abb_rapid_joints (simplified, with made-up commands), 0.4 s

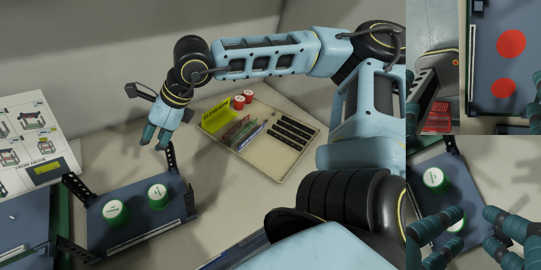R joints 128 67 -117 128 -78 60 -81, 435 -152 1104, 30 37 -88, 77 -64 0, 17, tips 19 -17 131, 19 17 131, -19 17 130, -19 -18 131. L joints 99 101 -89 124 -81 98 14, 333 399 1056, -2 -9 -100, 99 -17 0, 112, tips 19 66 131, 19 -66 131, -19 -66 131, -19 66 131. Torso joints 741. Base. Head -39 46. Camera 115 -50 1442, 54 -44 -72, -63 -78 0
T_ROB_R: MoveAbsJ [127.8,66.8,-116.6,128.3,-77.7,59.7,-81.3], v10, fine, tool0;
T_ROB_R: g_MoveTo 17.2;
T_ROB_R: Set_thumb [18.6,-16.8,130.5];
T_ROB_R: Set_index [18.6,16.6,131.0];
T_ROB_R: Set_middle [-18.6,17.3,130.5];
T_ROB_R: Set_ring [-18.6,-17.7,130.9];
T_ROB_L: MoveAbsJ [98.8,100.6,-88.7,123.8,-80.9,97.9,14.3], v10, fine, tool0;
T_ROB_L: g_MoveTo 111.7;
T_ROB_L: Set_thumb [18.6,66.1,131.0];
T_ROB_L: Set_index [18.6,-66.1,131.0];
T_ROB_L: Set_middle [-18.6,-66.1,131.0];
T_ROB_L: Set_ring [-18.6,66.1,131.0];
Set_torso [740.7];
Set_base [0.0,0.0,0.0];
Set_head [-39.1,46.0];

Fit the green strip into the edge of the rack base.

T_ROB_R: MoveAbsJ [137.3,73.2,-118.5,126.8,-81.6,78.7,-55.0], v200, fine, tool0;
T_ROB_R: g_MoveTo 11.2;
T_ROB_R: Set_thumb [18.8,-16.3,131.6];
T_ROB_R: Set_index [18.6,16.5,131.5];
T_ROB_R: Set_middle [-18.6,16.1,131.2];
T_ROB_R: Set_ring [-18.6,-15.7,131.4];
T_ROB_L: MoveAbsJ [98.8,100.6,-88.7,123.8,-81.0,97.8,14.4], v10, fine, tool0;
